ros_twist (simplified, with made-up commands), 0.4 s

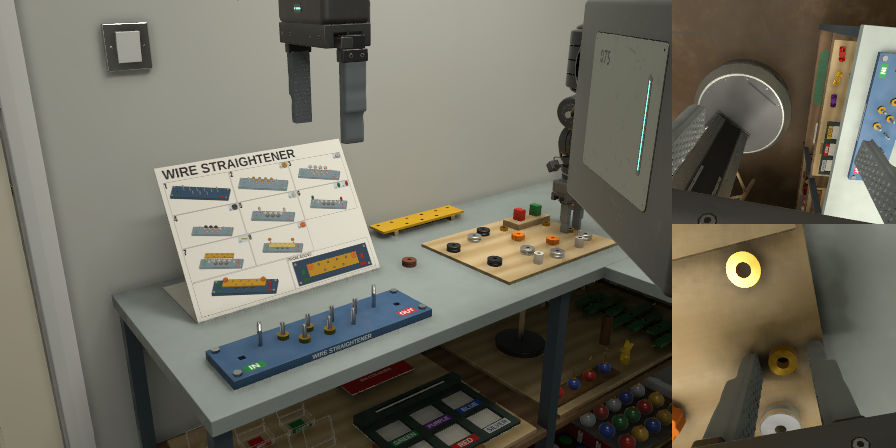R -54 -750 22, 0 0 -100, -79 -62 0, 34. L 457 107 442, 0 -1 -100, 50 -87 0, 110. Base. Camera 396 734 554, 8 -94 -33, -100 -7 -3

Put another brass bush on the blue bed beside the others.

right_twist: {linear: {x: -0.001, y: 0.001, z: 0.002}, angular: {x: 0.00, y: 0.00, z: 0.00}}
right_gripper: {position: 0.010}
left_twist: {linear: {x: 0.000, y: 0.000, z: 0.000}, angular: {x: 0.00, y: 0.00, z: 0.00}}
left_gripper: {position: 0.110}
cmd_vel: {linear: {x: 0.000, y: 0.000}, angular: {z: 0.000}}
